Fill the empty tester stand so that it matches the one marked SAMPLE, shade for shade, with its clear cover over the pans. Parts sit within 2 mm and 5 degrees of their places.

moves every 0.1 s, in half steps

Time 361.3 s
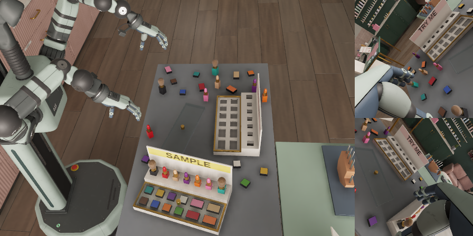C547 R430719462499600501600501497081t513490603i518589604m503590605r489590602e359670416 L451714551500600500400500503080t513510603i518411604m503411605r489410602e373666592

R498498500 L498498500
R498496500 L498496500
R498488500e502490500 L498488502e502490498
R498476502e504476501 L498476502e502478500
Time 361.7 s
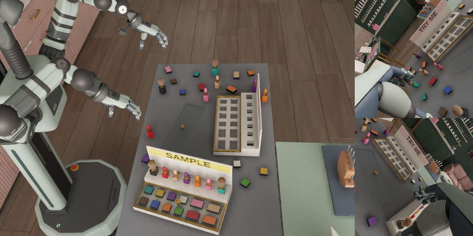C547 R430717462499600501600501497081t513490603i518589604m503590605r489590602e359669416 L451712552500600500400500503080t513510603i518411604m503411605r489410602e373665592

R496466501e504466501 L496466499e504466501
R496458501e502460502 L496458499e502460498
R498450500e499456504 L498450500e501458496
R498448500e499456504 L498448500e501458494
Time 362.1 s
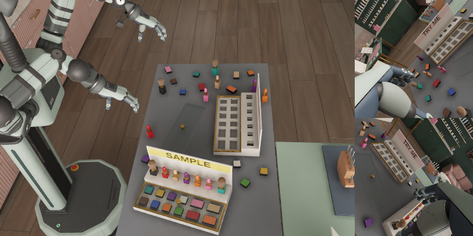C547 R430708462499600501600501497081t513490603i518589604m503590605r489590602e359660416 L451702551500600500400500503080t513510603i518411604m503411605r489410602e372657592

R498452500e502458502 L498452500e501458496
R498458500e502460500 L498458502e502460498
R498460500e502460500 L498460502e502460500
R498458502e502460500 L498458502e502460498
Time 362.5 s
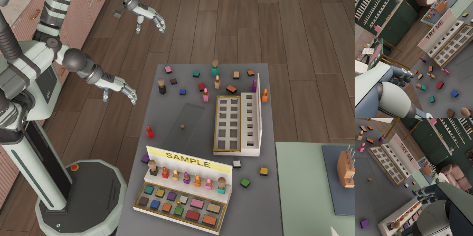C547 R430698462499600501600501497081t513490603i518589604m503590605r489590602e358651416 L451693552500600500400500503080t513510603i518411604m503411605r489410602e372647592

R498460502e504460501 L498460500e502462498
R498460500e504460501 L496460499e504462499
R498458500e502460500 L498458500e502460498
R496456499e502458500 L498456500e502460498
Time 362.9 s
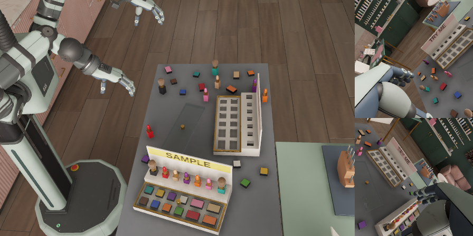C547 R430689462499600501600501497081t513490603i518589604m503590605r489590602e358642416 L451683551500600500400500503080t513510603i518411604m503411605r489410602e372638592

R496458501e502458500 L496458501e502460498
R498460502e504460501 L498460502e502460500
R498458502e504460501 L498458500e502460498
R498458500e502460500 L498460500e504462499
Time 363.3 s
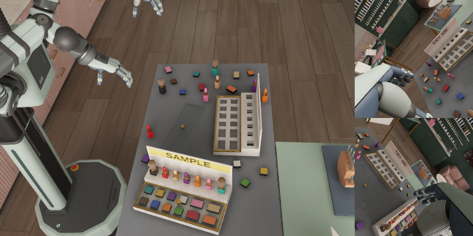C547 R430680462499600501600501497081t513490603i518589604m503590605r489590602e359633416 L451674551500600500400500503080t513510603i518411604m503411605r489410602e372629592

R498460500e502460500 L498460500e502462498
R498460500e502460500 L496458501e502460498
R496462499e504460501 L496460501e504462501
R496468501e506464499 L498470502e506464503
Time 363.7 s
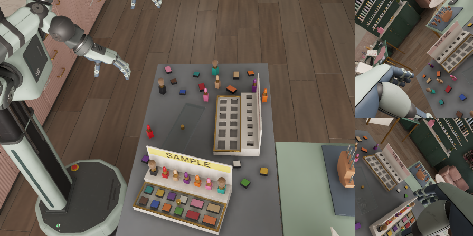C547 R430671462499600501600501497081t513490603i518589604m503590605r489590602e358624416 L451666552500600500400500503080t513510603i518411604m503411605r489410602e372620592

R498478502e506474499 L498480500e506474503
hold
hold
hold
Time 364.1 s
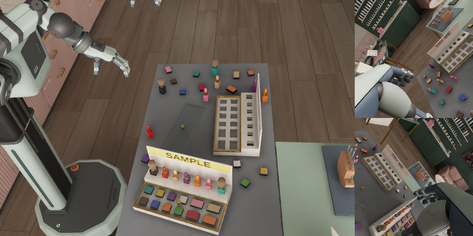C547 R430670462499600501600501497081t513490603i518589604m503590605r489590602e359621415 L451665551500600500400500503080t513510603i518411604m503411605r489410602e373617593

hold
hold
hold
B503498501
B509494503
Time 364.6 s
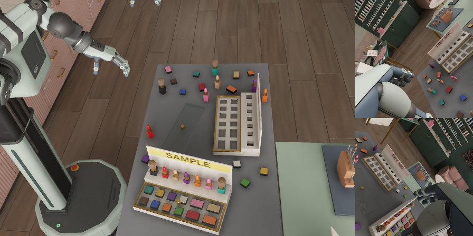C547 R430670462500600501600501497081t513490603i518589604m503590605r489590602e359620415 L451664552500600500400500503080t513510603i518411604m503411605r489410602e373617592

B517489506
B524485508
B531481510
B536478512
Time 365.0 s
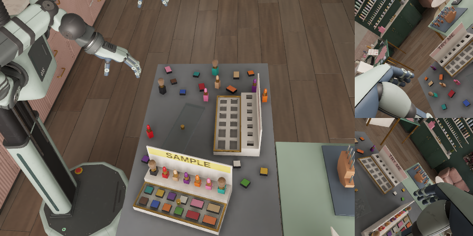C547 R441670458500600500600500499081t513490603i518589604m503590605r489590602e372621410 L460664548500600500400500500080t513510603i518411604m503411605r489410602e381617587

B541475514
B545472516
B549470517
B551469517
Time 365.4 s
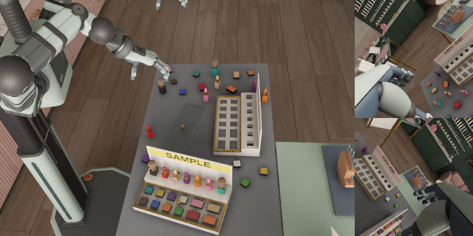C547 R463670452499600500600501504081t513490603i518589604m503590605r489590602e396620400 L478664542500600500400500495080t513510603i518411604m503411605r489410602e397617577

B554468518
B554468518
B553467518
L496498501 B551468518
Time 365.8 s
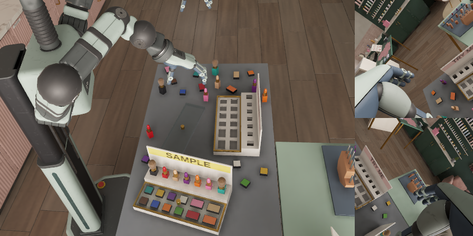C547 R490670445499600500600501510081t513490603i518589604m503590605r489590602e426620390 L500665536500600500401500490080t513510603i518411604m503411605r489410602e417617567

B549470517
B546472516
B541475514
B537477512
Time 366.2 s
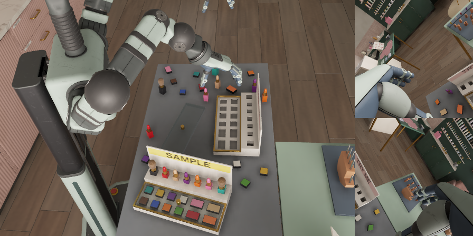C547 R513670440499600501599501515081t513490603i518589604m503590605r489590602e451620382 L519664532500600500401500485080t513510603i518411604m503411605r489410602e434617559

B531481511
B525485509
B518489506
B511493503
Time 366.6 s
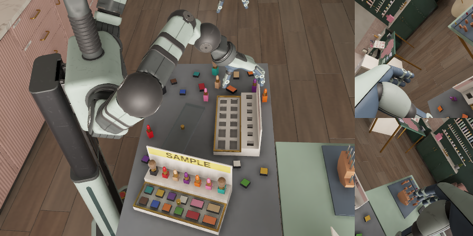C547 R527670438499600501598501517081t513490603i518589604m503590605r489590602e466620378 L530664530500600500402500482080t513510603i518411604m503411605r489410602e443617555

hold
hold
hold
hold
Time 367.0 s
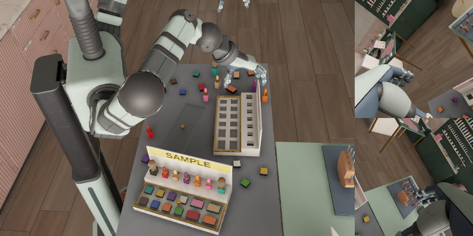C547 R527669438499600500598500518081t513490603i518589604m503590605r489590602e467620378 L529664530501600500402500482080t513510603i518411604m503411605r489410602e444617554

hold
hold
hold
hold
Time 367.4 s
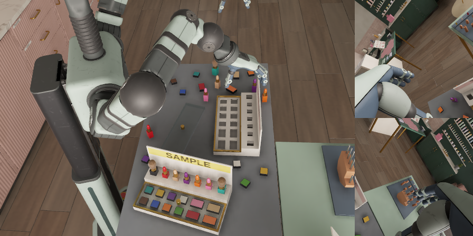C547 R528670438499600500598501518081t513490603i518589604m503590605r489590602e468620378 L531665530500600500402500482080t513510603i518411604m503411605r489410602e445617554

hold
hold
L498500500r500502500
R500500500 Li501500500m501500500r500521501
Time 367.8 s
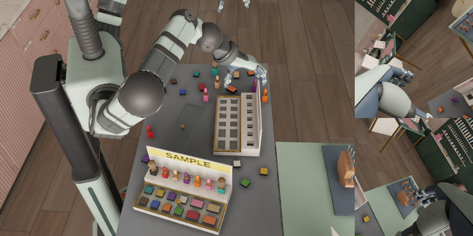C547 R527670438499600500598501518081t513490603i518589604m503590605r489590602e468620378 L530664530500600500402500482080t513510603i518411604m503411605r489410602e445617554

Li502500500r501546487
Lm502500500r502551466
Lr502536454
hold
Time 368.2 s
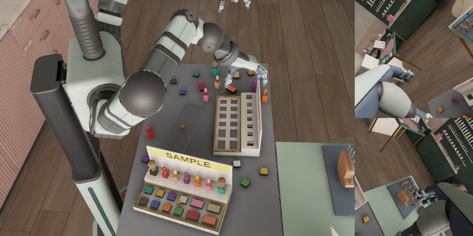C547 R528670438499600500598501518081t513490603i518589604m503590605r489590602e468620378 L530665530500600500402500482080t513510603i520411604m505411605r491464573e445617554

hold
Lr500500495
L496502503500502500500t500498501i500505501m500502500
L487516510500506500500t500495501i500508501m500506500
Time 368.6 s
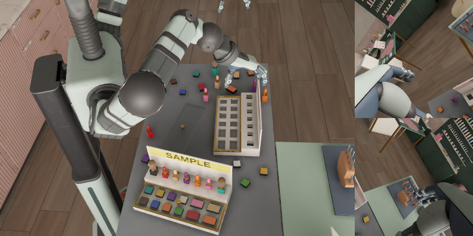C547 R528670438499600500598501518081t513490603i518589604m503590605r489590602e468620378 L530665530500600500401500483080t513510603i520412605m505411605r492467556e445617554

L475530521500512500500t500492501i500511501m500509500
L464546532500518500500t500489501i500511500m500511500
L455556538500522500500t500490501i500504500m500511500
L448566544500526500500t500493500i500504500m500505500
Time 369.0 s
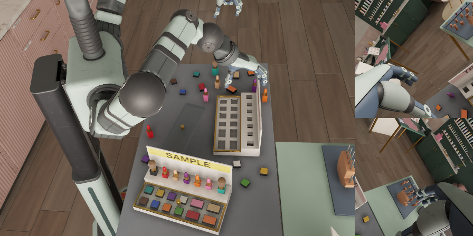C547 R528670438499600500598501518081t513490603i518589604m503590605r489590602e468620378 L523675536500600500400500495064t513500605i520425605m505422605r492467556e439623566

L446572545500530500500i500503500m500505500
L445574547500530500500t500497498m500503500
L443576547500530500500t500499500i500504500m500506500r500500499
L443576547500530502500t501483499i500511499m500511498r500500498
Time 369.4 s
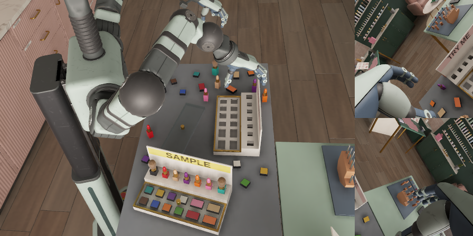C547 R528670438499600500598501518081t513490603i518589604m503590605r489590602e468621378 L512691547500600500402500518054t513495605i520428605m505428605r492467556e427638582

L444574545500530502500t500499500i501500500m500501500r500499500
L444576545500530500500m500497500
L444576545500530500500i500494500r500500501e451606534
L444576545500530500500t500503500e455604522
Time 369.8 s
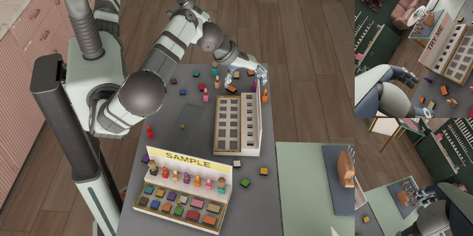C547 R527670438499600500598501518081t513490603i518589604m503590605r489590602e468621378 L500709557500600500409500540051t513493605i520428605m505429605r491466556e415659592

L443576547502530500500t500501500e456590510
L443574547502530500500
L444574545500530500500
L444576545500532502500
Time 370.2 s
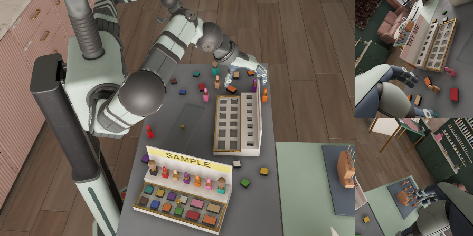C547 R527670439499600500598501518081t513490603i518589604m503590605r489590602e468620378 L488726568500600499420500560053t513494605i520428605m505428605r492466556e405679593

L446574545502530500500
L444574545502530500500
L444574545502530500500
L444576545502532500500
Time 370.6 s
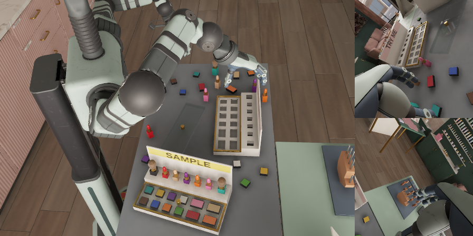C547 R527670439499600500598501518081t513490603i518589604m503590605r489590602e468620378 L476743579500600500436500577053t513494605i520428605m505428605r492466556e400686591

L446574545502532500500
L446574545502530500500
L448570542502528500500
L453562538502526500500
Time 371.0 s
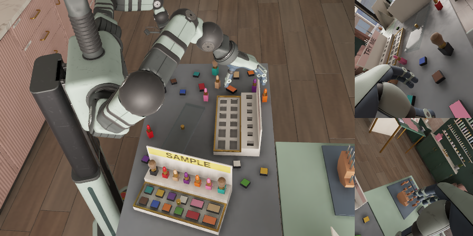C547 R527670439499600500598501518081t513490603i518589604m503590605r489590602e468620378 L464760589499600500455500589053t513494605i520428605m505428605r492466556e404681592

L462552531500522500500
L471540524500516498500
L478526517502512498500e530474504
L485512506502506500500
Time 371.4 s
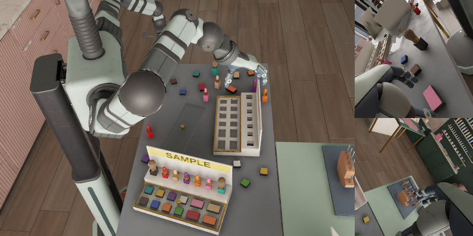C547 R528670439499600500598501518081t513490603i518589604m503590605r489590602e468620378 L457770595500600500468500595053t513494605i520428605m505428605r492466556e412674594

hold
L496498497
hold
L500500498
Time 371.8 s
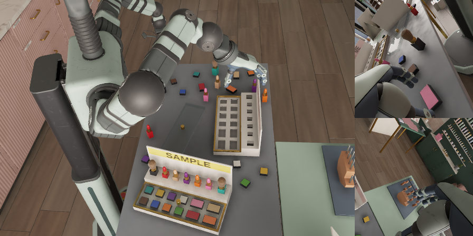C547 R527670438499600500598501518081t513490603i518589604m503590605r489590602e468620378 L457770596500600500468499595053t513494605i520428605m505428605r492466556e413674594

L501512494500502500500
L499522490
L499526492
L499524494
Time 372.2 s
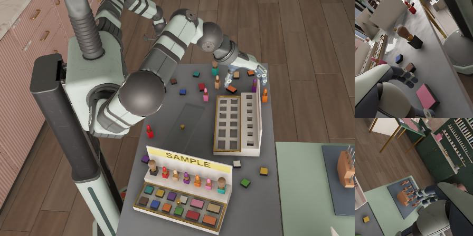C547 R528670439499600500598501518081t513490603i518589604m503590605r489590602e468620378 L457774595500600500469499595053t513494605i520428605m505428605r492466556e416674593

L499520496
L498512498
hold
hold
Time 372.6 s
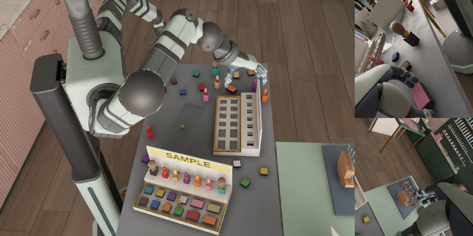C547 R527670439499600500598501518081t513490603i518589604m503590605r489590602e468620378 L457778595500600500469499595053t513494605i520428605m505428605r492466556e419674593

L498498498
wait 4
L496496497
hold
hold
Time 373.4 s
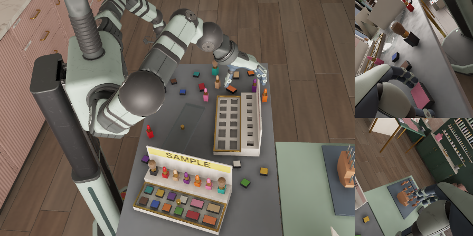C547 R527670439499600500598501518081t513490603i518589604m503590605r489590602e468620378 L457778595500600500469499595053t513494605i520428605m505428605r492466556e418674593

Li500501500
Lt500496500i500504500m500504500
Lt500495500i500506500m500505500
L500498498
Lt500496500i500505500m500505500
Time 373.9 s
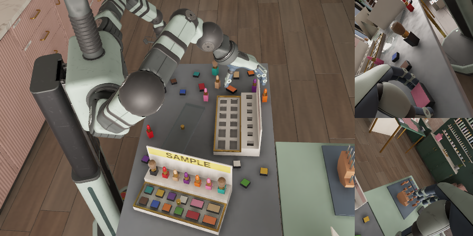C547 R527670439499600500598501518081t513490603i518589604m503590605r489590602e468620378 L457778595500600500469499595044t513489605i520433605m505433605r492466556e418674593

Lt500496500m500504500
Lt500496500i500503500
Lt500497500i500501500m500501500
L499494496t500493499i500503500m500502499r500500498
L499484494t501488499i500505500m500504499
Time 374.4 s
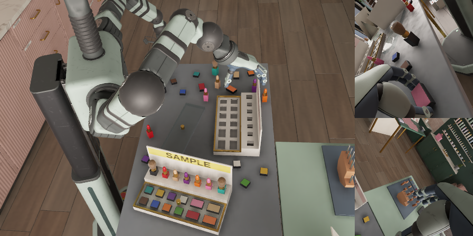C547 R527670439499600500598501518081t513490603i518589604m503590605r489590602e468620378 L457777595500600501469499595041t513488605i520435605m505434605r492466555e418674593

L501472490r500500497e490482499
L509462479500502500500t501488498i499507499m500507499e494472499
L521456464i499508499r500500498e498466498
L529456447500504500500r500500498e504466497
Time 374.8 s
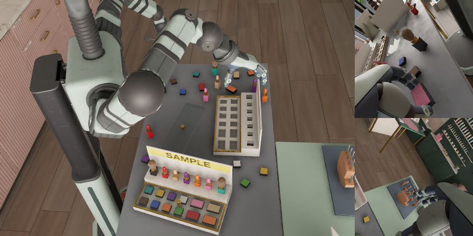C547 R527670439499600500598501518081t513490603i518589604m503590605r489590602e468621378 L460770590500600500470500595039t513487605i520435605m505435605r492466552e416669593

L537456432500508500500r500500498
L544462423500510500500
L549468418500508500500i500506499r500500498
L550474414498508500500
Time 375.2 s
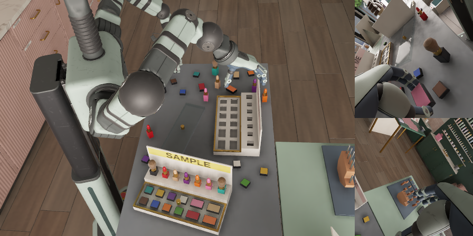C547 R527670438499600500598501518081t513490603i518589604m503590605r489590602e468621378 L470762574500600501476499597039t513488604i520436605m506436605r492466550e420663592

L550478414498510500500
L552480414500510500500t501487498r500499498
L552482412500510500500
L550486414500508498500
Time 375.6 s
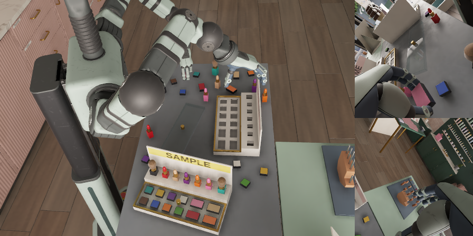C547 R528670439499600500598501518081t513490603i518589604m503590605r489590602e468621378 L481758555499600501483499599039t513488604i520436605m506435605r492466548e434659589

L552488412498508498500
L552490412498510500500i499506499r500499499e572498471
L550492414500510500500e573506467
L550494414500508498500e574504459
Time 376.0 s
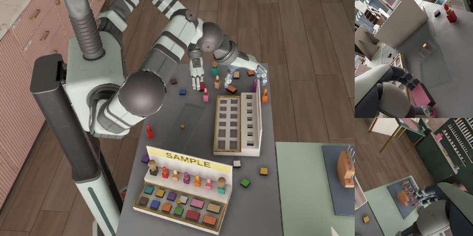C547 R528670438499600500598501518081t513490603i518589604m503590605r489590602e468620378 L493756536499600501491499600039t513488604i520436605m506435605r492465547e449658582

L552496414498508498500e575500451
L552498414500508500500e571508449
L552498414500510500500
L552502414500510498500
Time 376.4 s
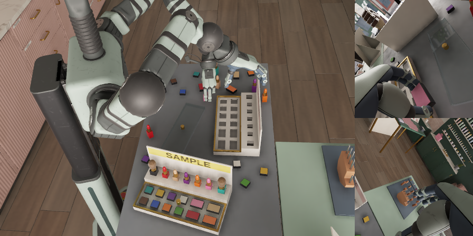C547 R528670438499600500598501518081t513490603i518589604m503590605r489590602e468621378 L505756517499600501497499600039t513488604i520436605m506435605r492464547e465660571

L552504414500508498500
L550506414500508500500
L549510416498510500500
L549516418498510498500
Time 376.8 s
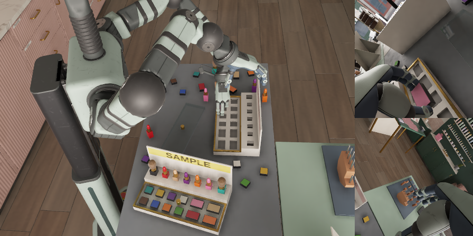C547 R528670438499600500598501518081t513490603i518589604m503590605r489590602e468620378 L517758497499600501505499600039t513488604i520436605m506435605r492464547e478664555

L546520423500508498500
L537528436500506498500
L527534451500506498500
L516536472
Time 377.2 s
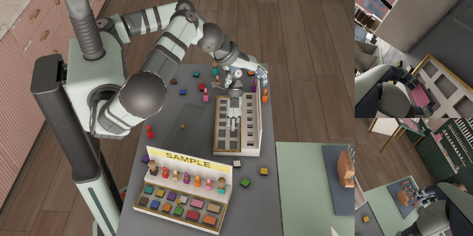C547 R528670438499600500598501518081t513490603i518589604m503590605r489590602e468620378 L525764483500600501510499599039t513488604i520436605m506435605r492464547e485672539

L505534491
L500520500
hold
hold
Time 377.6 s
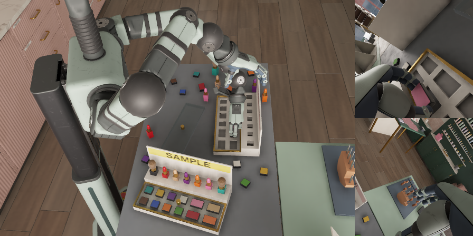C547 R528670438499600500598501518081t513490603i518589604m503590605r489590602e468620378 L527769481500600501510499599039t513488604i520436605m506435605r492464547e486676536

hold
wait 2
L497500504
hold
hold
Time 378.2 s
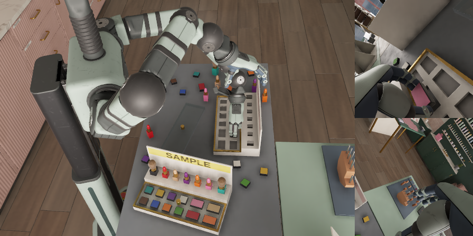C547 R528670438499600500598501518081t513490603i518589604m503590605r489590602e468621378 L527769482500600501510499599039t513488604i520436605m506435605r492464547e486676536

hold
L498504502498500502500
L500508502497500504500
L498508502
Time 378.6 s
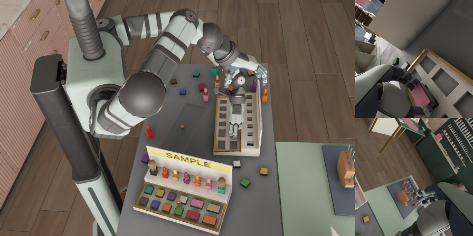C547 R528670438499600500598501518081t513490603i518589604m503590605r489590602e468621378 L527771482499600500510500599039t513488604i520436605m506435605r492464547e486678536

L498508502500500502500
L498506502
L498504502
L498504502
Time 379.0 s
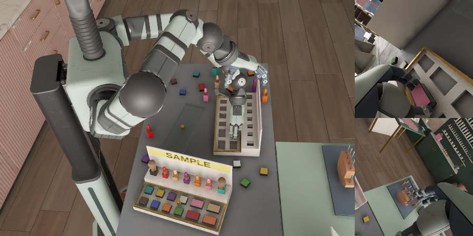C547 R528670438499600500598501518081t513490603i518589604m503590605r489590602e468621378 L527772482498600500510500599039t513488604i520436605m506435605r492464547e486679535

L498504502
hold
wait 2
Lt500494500i500503500m500503500
Lt500501500i500501500m500501500
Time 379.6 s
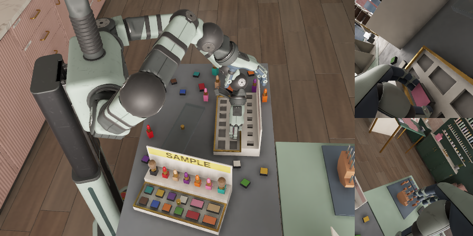C547 R528670438499600500598501518081t513490603i518589604m503590605r489590602e468621378 L527773482498600500510500599039t513488604i520436605m506435605r492464547e486680535

Li500499500m500499500
hold
Lt500501500i500499500m500499500
Li500498500m500498500
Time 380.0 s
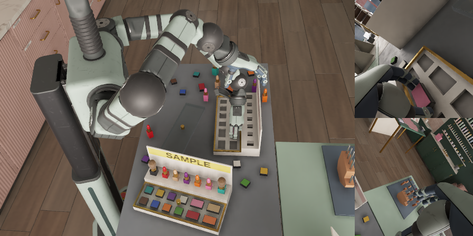C547 R528670438499600500598501518081t513490603i518589604m503590605r489590602e468621378 L527773482498600500510500599043t513490604i520434605m506434605r492464547e486680535

Lt500504500i500496500m500496500
Lt500503500
Lt500501500r500501504
Lr500502505
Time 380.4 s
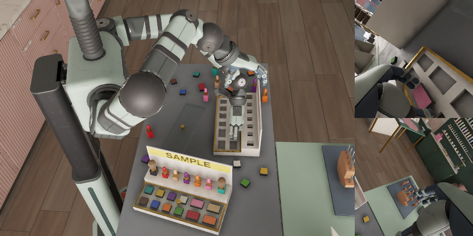C547 R528670438499600500598501518081t513490603i518589604m503590605r489590602e468621378 L527773482498600500510500599049t513492605i520431605m506430605r492465547e486680535

L496496501r500502506
L496490501r500501505
L498484502
L498478502r500500502
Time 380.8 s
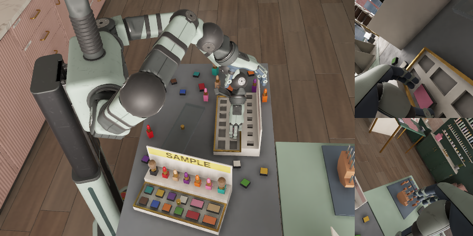C547 R528670438499600500598501518081t513490603i518589604m503590605r489590602e468621378 L527771482498600500510500599049t513492605i520430605m506430605r492467554e486678536

L493472507
L486466514r500500501e495478526
L476466529
L464470546
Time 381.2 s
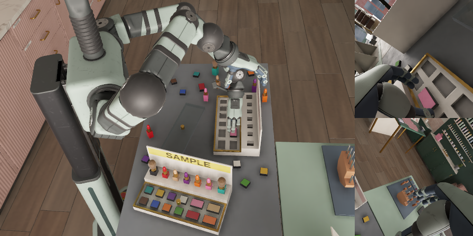C547 R528670438499600501598501518081t513490603i518589604m503590605r489590602e468620378 L524764485498600500510500599049t513492605i520430605m506430605r492467555e485672542

L453474562
L446478574
L439484579500502500500
L437490580
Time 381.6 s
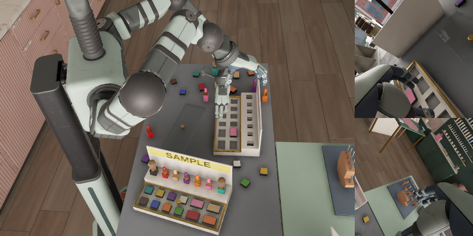C547 R528670438499600500598501518081t513490603i518589604m503590605r489590602e468621378 L513760501499600500511500599049t513492605i520430605m506430605r492467555e477664556

L439492581500500500500e451480564
L439494581e447488564
L439498581500500500500
L439502581
